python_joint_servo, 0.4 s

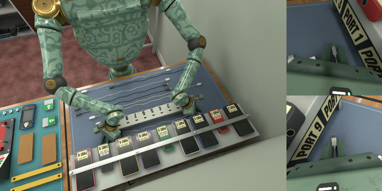R joints 62 18 -91 72 59 -106 -29, 551 -206 16, 39 -51 -76, -79 -61 0, 18. L joints 54 34 -80 76 49 -103 -34, 543 354 16, 36 62 -70, 86 -51 -1, 21. Torso joints 389. Base. Camera 755 -42 832, -45 13 -88, 29 96 -1
right.servo_j([1.080, 0.322, -1.582, 1.250, 1.032, -1.855, -0.501])
right.gripper.move(0.018)
left.servo_j([0.950, 0.596, -1.401, 1.331, 0.848, -1.805, -0.591])
left.gripper.move(0.021)
torso.move(0.389)
base.move(0.000, 0.000, 0.000)

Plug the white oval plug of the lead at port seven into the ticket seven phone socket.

right.servo_j([1.080, 0.322, -1.583, 1.249, 1.030, -1.851, -0.502])
left.servo_j([0.946, 0.591, -1.398, 1.341, 0.853, -1.823, -0.579])
